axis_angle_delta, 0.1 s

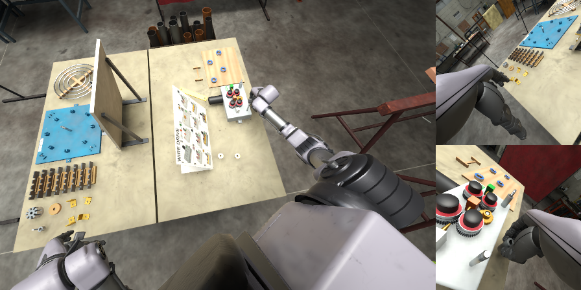R 469 -560 62, 0 0 -100, 82 -57 0, 12, tips 15 34 124, 22 61 126, 5 61 125, -11 40 61, -27 38 55. L 380 394 288, 0 0 -100, -78 -63 0, 96, tips 15 12 123, 26 -105 124, 5 -106 125, -16 -106 122, -40 -102 103. Base. Camera 199 -34 842, 24 -21 -95, -66 -75 0

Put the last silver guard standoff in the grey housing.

right position: -0.4 1.1 4.6; rotation: 0.00 0.00 1.00 4.5; gripper: 0.0; thumb: 0.3 1.7 -0.6; index: -0.1 -1.0 -0.3; middle: 0.0 -0.8 -0.4; ring: 0.0 0.0 -0.2; little: 0.0 0.0 -0.1
left position: 0.0 0.0 0.0; rotation: -0.52 0.51 -0.69 0.1
base: 0.0 0.0 0.0
